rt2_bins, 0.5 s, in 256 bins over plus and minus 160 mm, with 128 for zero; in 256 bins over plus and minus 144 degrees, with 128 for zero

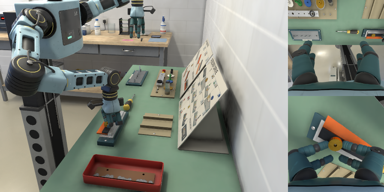R 356 -222 44, 0 0 -100, -54 84 0, 22, tips 19 -20 109, 19 18 109, -19 14 107, -19 -14 106. L 382 199 355, 0 0 -100, 0 -100 0, 112, tips 19 66 131, 19 -66 131, -19 -66 131, -19 66 131. Base. Camera 638 -1050 577, -16 90 -41, 98 18 0

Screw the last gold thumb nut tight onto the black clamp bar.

0 129 119 128 128 128 99 193 128 122 129 128 136 132 128 131 128 128 126 128 128 128 128 128 128 128 0 128 128 128 128 128 128 128 128 128 128 128 128 128 128 128
